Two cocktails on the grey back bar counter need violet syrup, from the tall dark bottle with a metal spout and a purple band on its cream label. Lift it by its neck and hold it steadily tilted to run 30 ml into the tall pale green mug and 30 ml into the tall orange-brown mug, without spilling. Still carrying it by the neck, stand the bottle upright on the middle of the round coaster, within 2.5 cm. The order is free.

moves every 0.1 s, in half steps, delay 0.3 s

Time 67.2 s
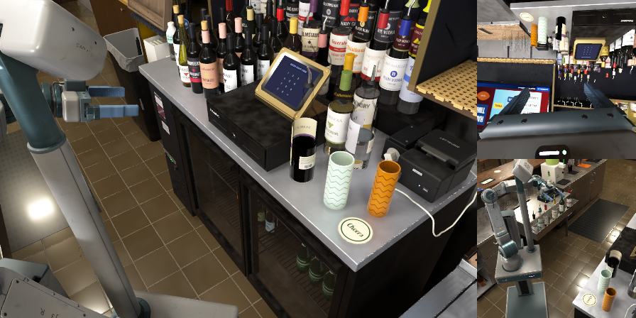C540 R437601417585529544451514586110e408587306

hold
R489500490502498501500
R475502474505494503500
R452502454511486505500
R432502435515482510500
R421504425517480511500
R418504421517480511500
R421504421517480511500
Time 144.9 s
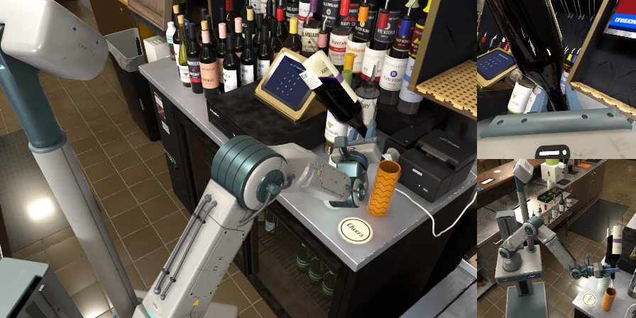C540 R575646454539483590577453458033e499601358

hold
hold
hold
hold
hold
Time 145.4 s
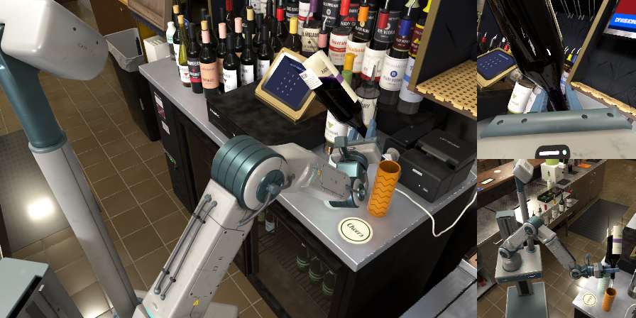C540 R575646454539483590577453458033e499601358

hold
hold
hold
hold
hold
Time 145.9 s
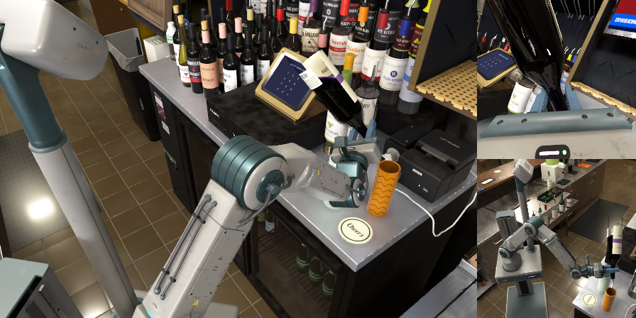C540 R575646454539483590577453458033e499601358

hold
hold
hold
hold
hold
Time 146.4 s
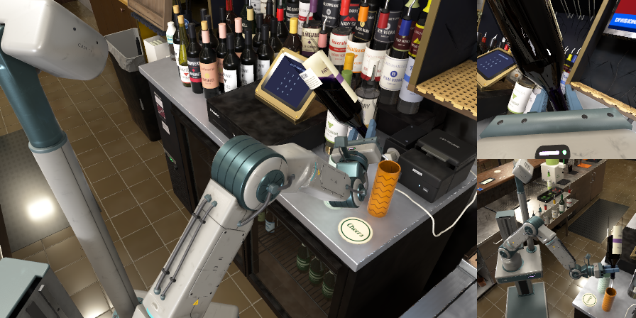C540 R575646454539483590577453458033e499601358

hold
hold
hold
hold
hold
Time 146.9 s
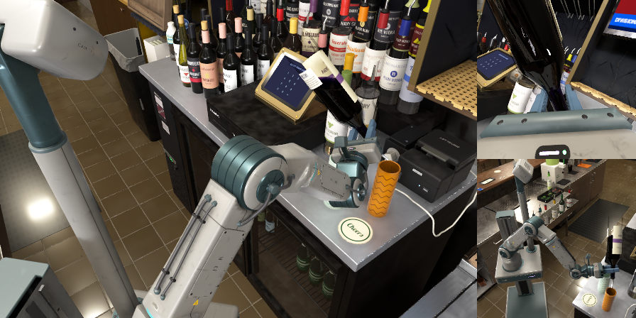C540 R575646454539483590577453458033e499601358

hold
hold
hold
hold
hold
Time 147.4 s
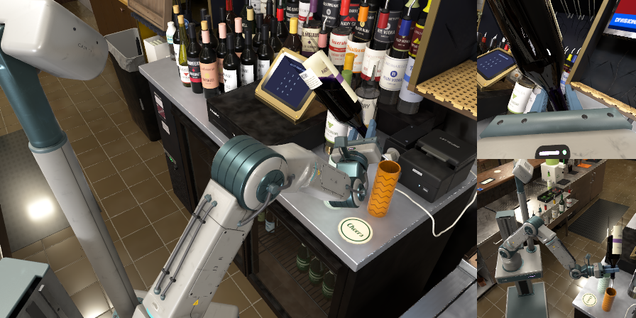C540 R575646454539483590577453458033e499601358

hold
hold
hold
hold
hold
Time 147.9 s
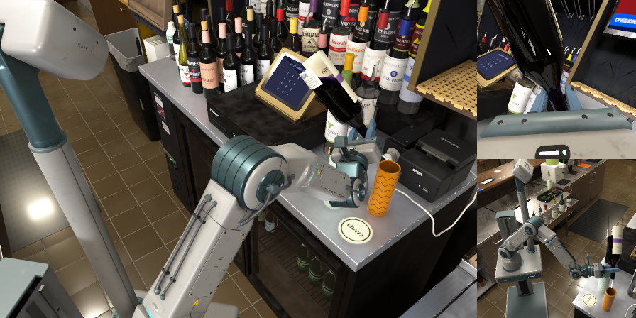C540 R575646454539483590577453458033e499601358

hold
hold
hold
hold
hold
